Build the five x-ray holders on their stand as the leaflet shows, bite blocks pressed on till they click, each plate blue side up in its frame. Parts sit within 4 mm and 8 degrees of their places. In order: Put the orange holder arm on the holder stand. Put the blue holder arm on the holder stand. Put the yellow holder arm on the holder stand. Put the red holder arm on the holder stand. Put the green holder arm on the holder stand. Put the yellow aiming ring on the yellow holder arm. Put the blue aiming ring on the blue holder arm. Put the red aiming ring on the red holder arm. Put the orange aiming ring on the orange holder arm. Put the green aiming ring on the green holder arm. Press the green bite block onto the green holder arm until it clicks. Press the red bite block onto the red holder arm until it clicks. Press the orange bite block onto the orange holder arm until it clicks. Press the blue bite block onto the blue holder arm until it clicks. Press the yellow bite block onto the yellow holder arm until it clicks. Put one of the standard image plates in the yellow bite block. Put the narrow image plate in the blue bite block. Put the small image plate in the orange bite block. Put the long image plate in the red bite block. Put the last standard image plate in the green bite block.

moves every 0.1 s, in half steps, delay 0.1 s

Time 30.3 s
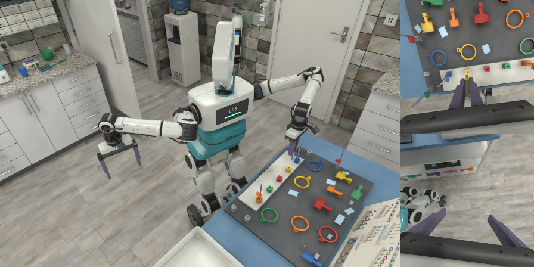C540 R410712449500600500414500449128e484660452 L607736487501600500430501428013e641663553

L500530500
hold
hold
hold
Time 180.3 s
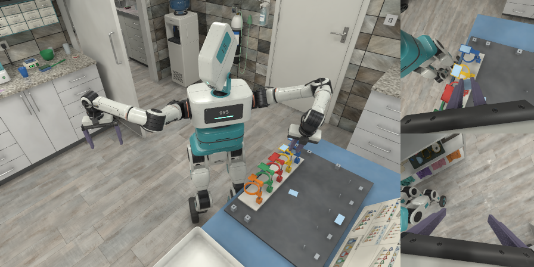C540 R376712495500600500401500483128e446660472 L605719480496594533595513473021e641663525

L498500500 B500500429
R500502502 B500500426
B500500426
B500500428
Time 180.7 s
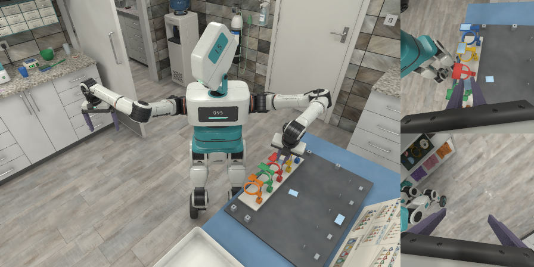C540 R364712531500600500400500507128e425660495 L582719462505594533586513451021e626663493

B500500433
B500500439
B500500448
L502500500 B500500458
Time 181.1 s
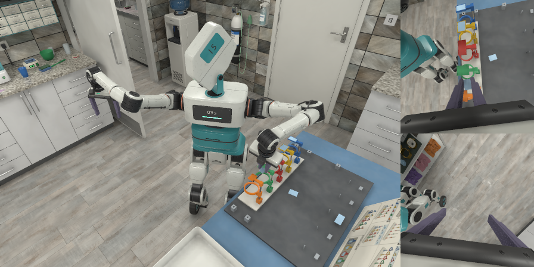C540 R361712559500600500403500525128e416660510 L563719452511594532576513436021e614663477

R500498498 B500500470
B500500483
R499500496 L502500499
hold
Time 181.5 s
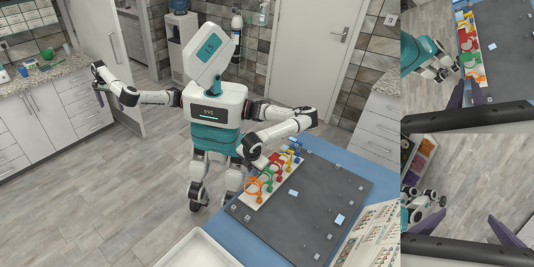C540 R362712574500600500406500534128e411660520 L552719448514594531570513429021e606663469

L502500500
hold
hold
hold
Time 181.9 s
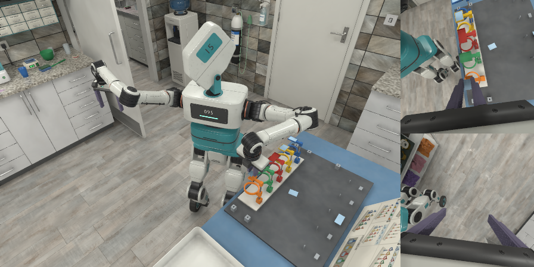C540 R362712574500600500406500534128e411660519 L553719448513594531570513429021e606663469

L505508503500498500500
L509514506500496500500
L509518504
L504518501
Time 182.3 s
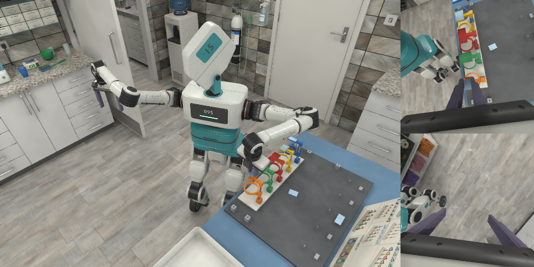C540 R362712574500600500406500534128e411660519 L554721449513594531571513431021e608664469

L502510500
hold
L500500500
hold
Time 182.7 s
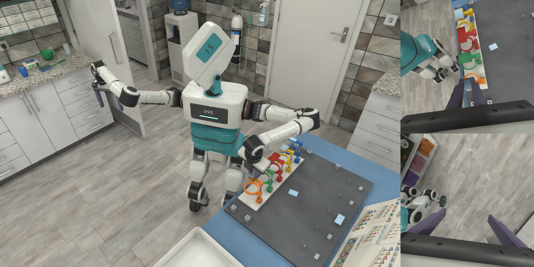C540 R362712574500600500406500534128e411660519 L554723449513594531571513431021e609665469

hold
L500504500
L500510500500498500500
L500510500
L500508500
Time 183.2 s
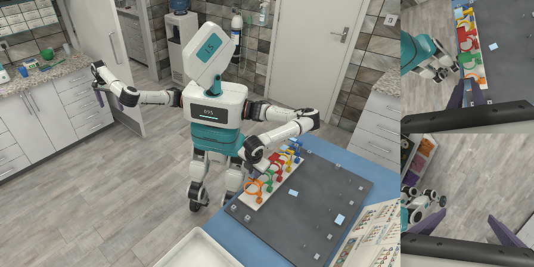C540 R362712574500600500406500534128e411660519 L554724449513594531571513431021e609665469

L501504502
hold
L500500500508502492500
L500500500516504483500
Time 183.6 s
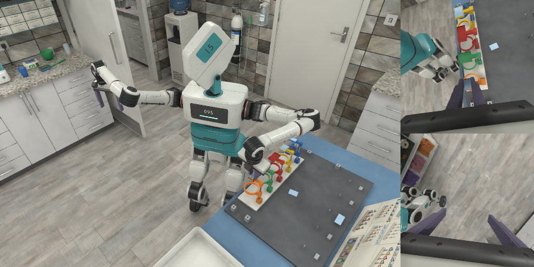C540 R362712574500600500406500534128e411660519 L555725449513594532571513431021e607665468

L499502498512502486500
L500502498498500491500
L502502500487500487500
L500502500480500481500
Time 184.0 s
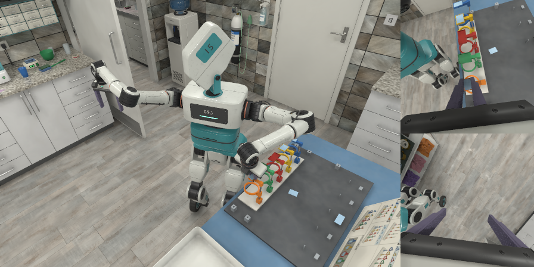C540 R362712574500600500406500534128e411660519 L555726449522590537572511431021e603665466

L498502500485500486500
hold
hold
hold
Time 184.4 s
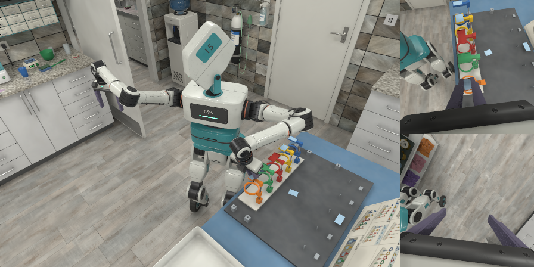C540 R362712574500600500406500534128e411660519 L555726449530591527572497431021e600662466

L500500500
L500500500500500500510
L500500500500500500506
hold
L500500500
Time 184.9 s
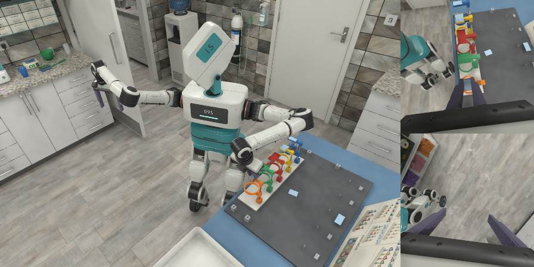C540 R362712574500600500406500534128e411660519 L555726449530591528572497431021e600662466

hold
hold
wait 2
L503500497
L505500495
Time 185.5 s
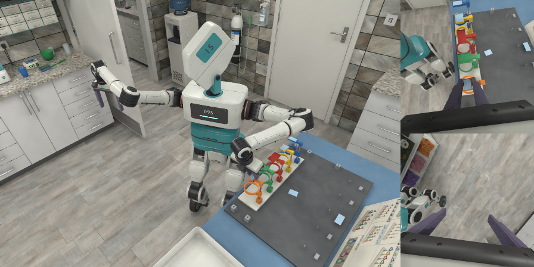C540 R362712574500600500406500534128e411660519 L555726449530591528572497431027e600662466

hold
L500500500
L498500501
hold
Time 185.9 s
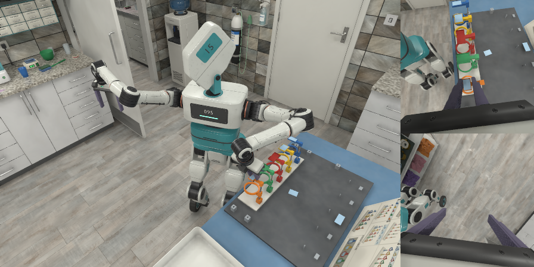C540 R362712574500600500406500534128e411660519 L555726449530591528572497431027e601662466

L500500502
hold
hold
hold
L500486500500500498514
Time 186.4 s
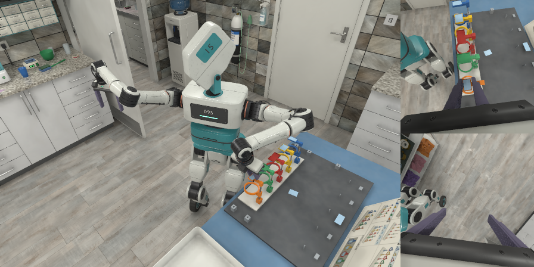C540 R362712574500600500406500534128e411660519 L555726449530591528572497431027e601662466

L504470499
L516464494e505484512
L534468488502500500500e514478520
L557490479e530490522
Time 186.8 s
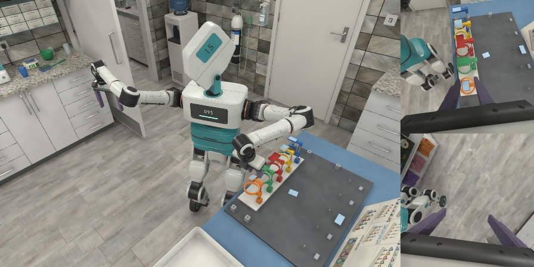C540 R362712574500600500406500534128e411660519 L559719447531591528572497431041e602659468

L576516473e545512519
L592534467e553528517
L601540465500498500500
L604542463
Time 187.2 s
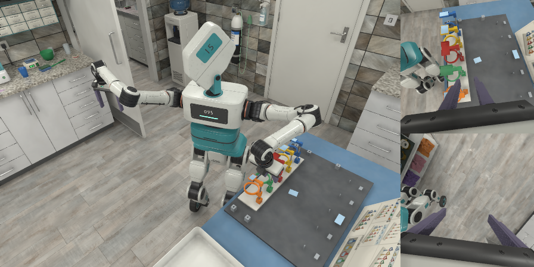C540 R362712574500600500406500534128e411660519 L575724442530591529572498431041e610662471

L605542464
L604542463500500498500
L604542461
L604542461
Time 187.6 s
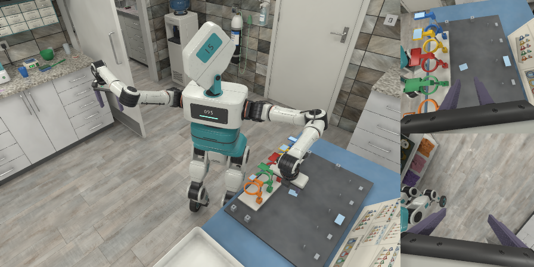C540 R362712574500600500406500534128e411660520 L601734432529591530573499432041e621673476

L604542461500500500500
L604542461
L604542461
L604542461499500498500
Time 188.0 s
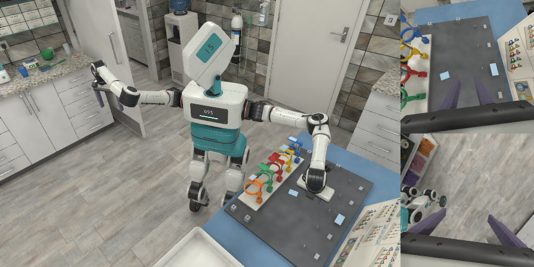C540 R362712574500600500406500534128e411660520 L624744425528591531574500432041e624678476

L602540461
L591536462499500498500
L575532469
L553522478
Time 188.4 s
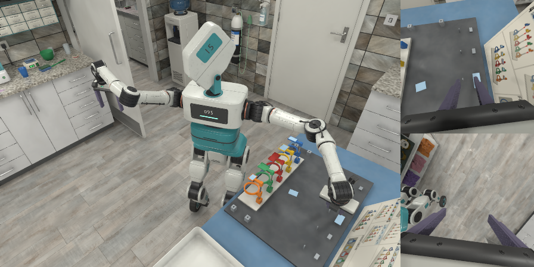C540 R362712574500600500406500534128e411660520 L644752418528590532574500433041e620683471

L533512483
L513504489
hold
hold
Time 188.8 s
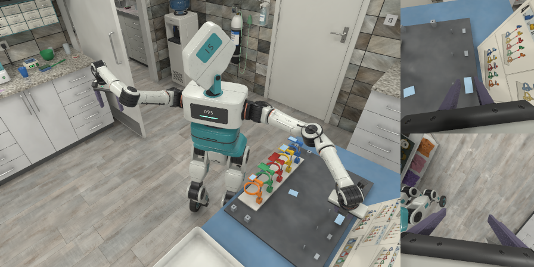C540 R362712574500600500406500534128e411660519 L648753416529590531574499433041e617685469

hold
L500512498500500500500
L500522498
L500530500
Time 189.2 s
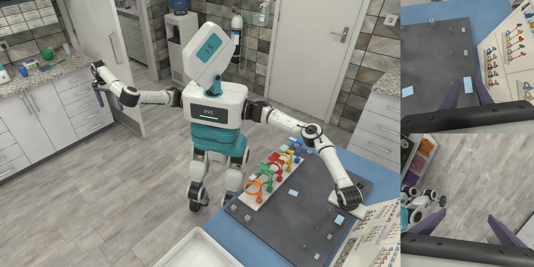C540 R362712574500600500406500534128e411660519 L648756415529590531574499433041e617686468

L500532500
L500528498
L500518498
hold
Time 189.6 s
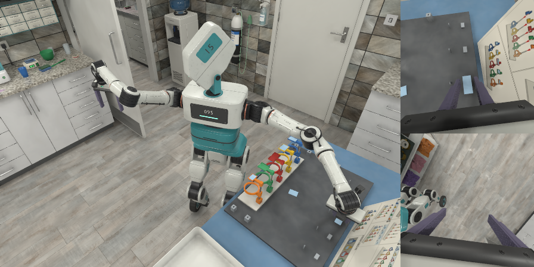C540 R362712574500600500406500534128e411660519 L648761415529590531574499433041e617688468

L500502500500500502500
hold
hold
L500500500500500500460
hold
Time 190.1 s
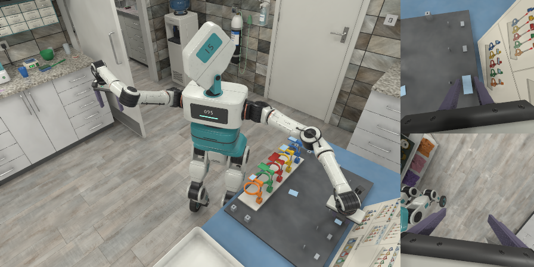C540 R362712574500600500406500534128e411660519 L648762415529591531574500433041e617689467

hold
hold
hold
hold
L500496500
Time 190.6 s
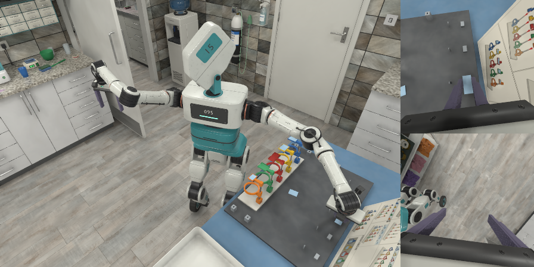C540 R362712574500600500406500534128e411660519 L648762415529591531574500433026e617689467

L498482501
L492468506
L475456525501502502500
L459450543
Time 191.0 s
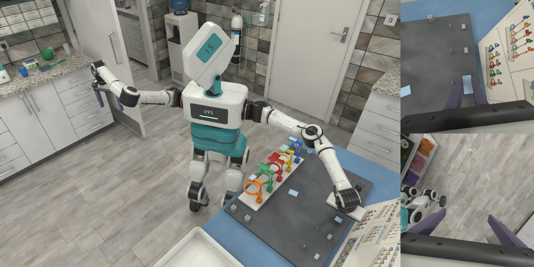C540 R362712574500600500406500534128e411660519 L646755417528591531573500432026e620685471

L444450561501500502500
L436452569503498505500
L439458565
L445464557503500505500
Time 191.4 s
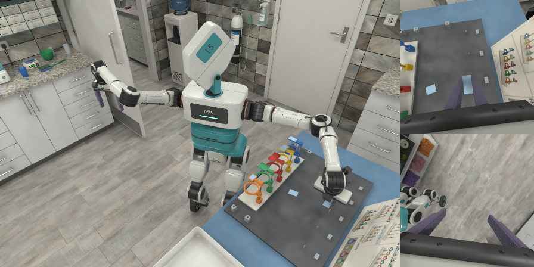C540 R362712574500600500406500534128e411660519 L633745431527591530573501432026e632683483

L450468552e518492527
L450466552503500503500e511474523
L449468549503498505500e507466522
L467480533e503478513
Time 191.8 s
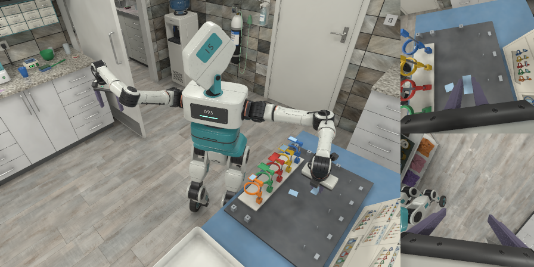C540 R362712574500600500406500534128e411660519 L624739440526592531572503431026e635682488

L488494514
L500500502504500501500
L500500500
hold
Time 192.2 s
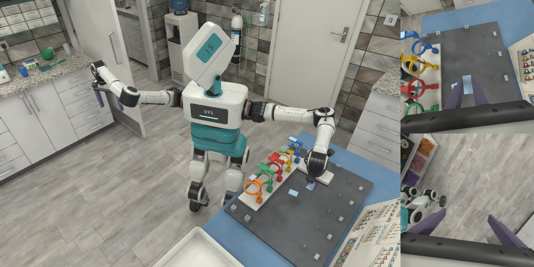C540 R362712574500600500406500534128e411660519 L621737443524592532573505432026e635679490

L496498499
L484496496500502500500
L465492493500506500500e488494483
L436484491500512502500e478486472
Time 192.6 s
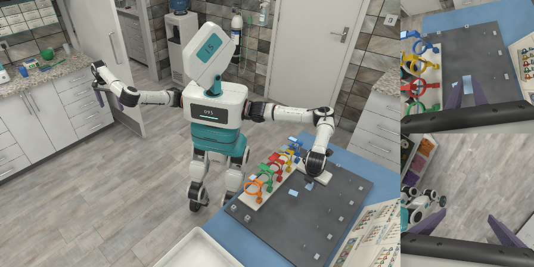C540 R362712574500600500406500534128e411660519 L617736443525591532571505430026e634678488

L416476488501516502500
L406468490501518504500
L402464495501520504500
L403458499501522504500
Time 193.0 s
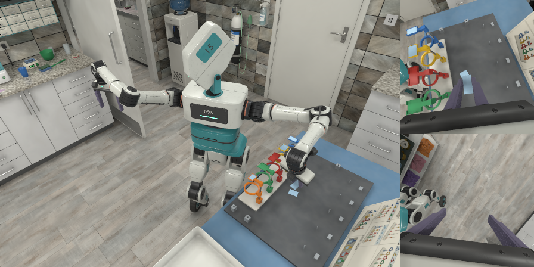C540 R362712574500600500406500534128e411660519 L597729441528592529561506421026e625669480

L406456506501522504500
L406460514501522506500e451458480
L406470524502520507500e450460484
L406480533501520504500e450462486
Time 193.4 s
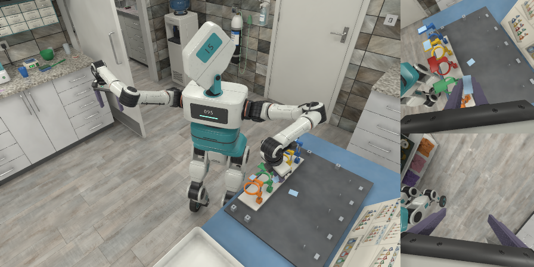C540 R362712574500600500406500534128e411660519 L576721444530592525546509412026e614660475

L408490541501518504500e451462490
L407496545501514504500e449466490
L410498548501508502500e448474487
L417500544501504502500e448478487
